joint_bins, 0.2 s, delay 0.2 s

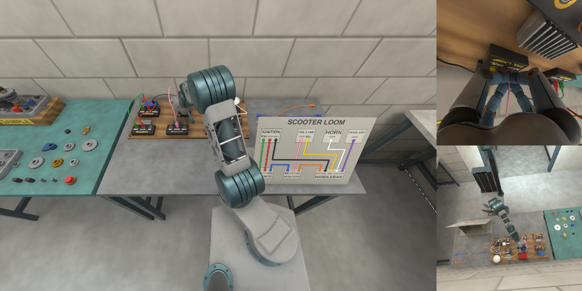R joints -42 14 33 104 -2 0 -48, 680 394 912, 58 36 -73, 6 87 48, 7, tips 0 -11 155, 10 0 155, 0 15 156, -15 0 156. Torso joints 576. Base. Head 2 56. Camera 9 164 1536, 56 2 -83, 3 -100 0

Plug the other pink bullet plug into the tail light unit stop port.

128 128 127 129 128 128 128 26 128 120 129 137 128 130 128 136 130 120 128 130 128 128 128 128 128 128
